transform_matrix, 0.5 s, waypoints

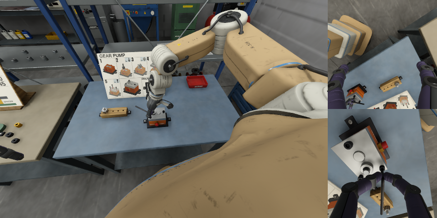R 391 -180 124, 17 18 -97, -53 85 6, 0, tips 0 -8 145, 0 8 146. L 398 235 331, 1 0 -100, 87 50 0, 126, tips 0 75 146, 0 -74 147. Base. Head -35 52. Camera 79 -43 600, 50 -35 -79, -58 -82 0
right matrix: -0.830 -0.531 0.169 0.391 -0.503 0.845 0.180 -0.180 -0.239 0.064 -0.969 0.124; gripper: 0.000; thumb: 0.000 -0.008 0.145; index: 0.000 0.008 0.146
left matrix: -0.497 0.868 0.005 0.398 0.868 0.497 0.000 0.235 -0.003 0.004 -1.000 0.331; gripper: 0.126; thumb: 0.000 0.075 0.146; index: 0.000 -0.074 0.147
base: 0.000 0.000 0.000
head: -0.617 0.911

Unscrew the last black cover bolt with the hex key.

right matrix: -0.827 -0.532 0.180 0.390 -0.502 0.844 0.189 -0.182 -0.253 0.066 -0.965 0.120; thumb: 0.000 0.017 0.129; index: 0.000 -0.029 0.120
left matrix: -0.497 0.868 0.005 0.398 0.868 0.497 0.001 0.236 -0.002 0.005 -1.000 0.331
base: 0.000 0.000 -0.001
